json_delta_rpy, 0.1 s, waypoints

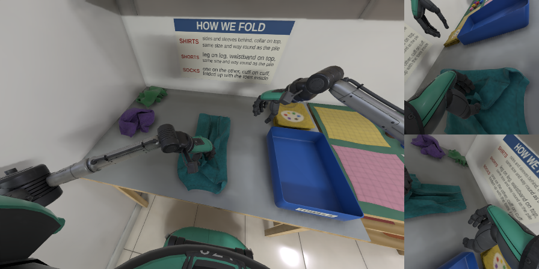R 563 -157 157, 1 0 -100, 76 65 1, 36, tips 15 22 125, 22 72 126, 4 72 126, -13 73 121, -28 75 109. L 403 55 40, 1 0 -100, -65 76 -1, 36, tips 15 -21 124, 21 -72 125, 4 -73 125, -12 -73 121, -27 -75 109. Base. Head 9 43. Camera 131 12 522, 64 11 -76, 15 -99 -2

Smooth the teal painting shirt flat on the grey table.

{"right": {"position": {"x": -0.3, "y": 0.1, "z": 0.4}, "thumb": {"thumb_x": -0.4, "thumb_y": 0.4, "thumb_z": 0.2}, "index": {"index_x": 0.1, "index_y": -0.3, "index_z": -0.1}, "middle": {"middle_x": 0.1, "middle_y": 0.0, "middle_z": 0.5}, "ring": {"ring_x": -0.2, "ring_y": -0.9, "ring_z": 0.3}, "little": {"little_x": 0.1, "little_y": 0.1, "little_z": 0.0}}, "left": {"position": {"x": 13.2, "y": 26.3, "z": 48.3}, "rotation": {"roll": 0.0, "pitch": 0.1, "yaw": 0.0}, "thumb": {"thumb_x": -0.1, "thumb_y": -0.1, "thumb_z": 0.0}, "index": {"index_x": -0.1, "index_y": -0.3, "index_z": -0.1}, "middle": {"middle_x": 0.0, "middle_y": -0.1, "middle_z": 0.0}, "ring": {"ring_x": -0.8, "ring_y": 0.2, "ring_z": 0.3}}, "base": {"forward": 0.3, "left": 0.0, "turn_left": 0.0}, "head": {"pan": -0.1, "tilt": 0.0}}
